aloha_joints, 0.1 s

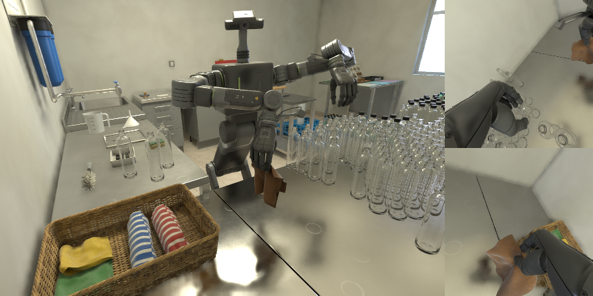R joints 92 37 -98 99 61 -94 111, 514 -202 230, -7 7 -99, 66 -75 -10, 0, tips 15 46 122, 17 58 126, 4 54 124, -13 50 122, -27 52 109. L joints 113 56 -93 119 81 -73 51, 442 181 393, 0 0 -100, -96 27 0, 30, tips 15 -24 125, 21 -69 125, 4 -69 125, -13 -70 122, -28 -72 110. Torso joints 365. Base. Camera 1111 -640 604, -84 38 -38, 43 90 -4
[1.970, 0.978, -1.621, 2.076, 1.413, -1.277, 0.882, 0.32, 0.015, -0.024, 0.125, 0.021, -0.069, 0.125, 0.004, -0.069, 0.125, -0.013, -0.070, 0.122, -0.028, -0.072, 0.110, 1.611, 0.642, -1.716, 1.722, 1.071, -1.643, 1.943, 0.00, 0.015, 0.046, 0.122, 0.017, 0.058, 0.126, 0.004, 0.054, 0.124, -0.013, 0.050, 0.122, -0.027, 0.052, 0.109, 0.365, 0.000, 0.000, 0.000]

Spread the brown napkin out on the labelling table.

[1.977, 0.976, -1.616, 2.072, 1.422, -1.283, 0.878, 0.32, 0.015, -0.025, 0.125, 0.021, -0.070, 0.125, 0.004, -0.069, 0.125, -0.013, -0.070, 0.122, -0.027, -0.072, 0.110, 1.664, 0.688, -1.745, 1.754, 1.088, -1.586, 1.853, 0.00, 0.019, 0.068, 0.110, 0.020, 0.039, 0.118, 0.005, 0.047, 0.121, -0.013, 0.050, 0.122, -0.027, 0.052, 0.109, 0.361, 0.000, 0.000, 0.000]
